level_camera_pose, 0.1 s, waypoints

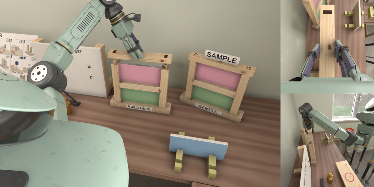R -13 411 811, 49 87 -11, -22 0 -97, 43. Base. Camera 708, -1 61 79, 100 2 0
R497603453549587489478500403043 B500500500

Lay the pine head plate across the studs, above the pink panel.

R497605453549587490478501402034
